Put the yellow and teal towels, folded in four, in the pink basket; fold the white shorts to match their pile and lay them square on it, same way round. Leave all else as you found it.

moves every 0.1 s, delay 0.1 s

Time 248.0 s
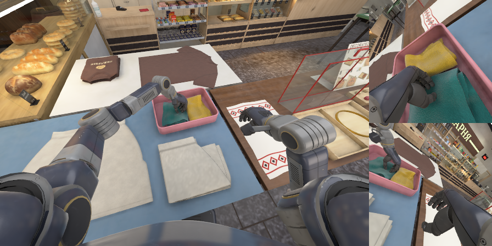C555 R561605318500599517501483599045t515517625i521577625m504577625r488577621l472580609e597619250 L493647375486599493412485455015t515467624i521437626m504436626r487437622l473435609e428588309 E500554

L493504499499496500500i500498500
L494504498500497501500t500502501m500499501
Li500499500r500501500
Lt500499500i500502499m500501499r500506500l500505500
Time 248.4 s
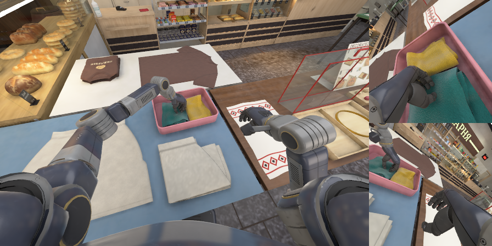C555 R561605318500599517501483599045t515517625i521577625m504577625r488577621l472580609e597619250 L492647375487599493414485451015t515467624i521436625m504436626r487437622l473435609e426589308 E500554

L497504499t500495499i500505499m500503499l500506500
Lt501493498i500506499m500503499
Lr500503499
Lm500501500
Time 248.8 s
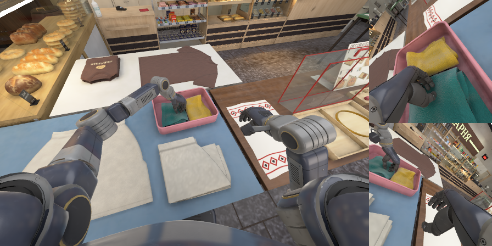C555 R561605318500599517501483599045t515517625i521577625m504577625r488577621l472580609e597619250 L491647375487599493414485451007t516462623i521440625m504440624r487442622l473441609e426589308 E500554

L497501498t500501500i500501500r500502500l500501500
L497494498499499501500m500499501
L496486498t499504501r500502500e496490503
L495476497i500499500
